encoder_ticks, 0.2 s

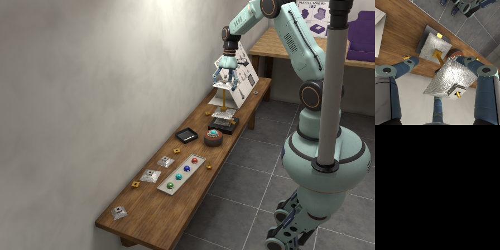R joints 33 31 94 18 60 -135, 442 -218 225, -1 27 -96, -3 96 27, 83, tips 0 -50 147, 44 25 146, -40 25 146. Torso joints 309. Base. Camera -73 1186 961, 40 -74 -54, -90 -44 -5
2419,2403,3119,2256,2736,515,83,0,-50,147,44,25,146,-40,25,146,309,0,0,2048

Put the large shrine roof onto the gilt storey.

2418,2430,3133,2264,2696,501,84,0,-50,147,44,25,147,-42,26,147,309,0,0,2048
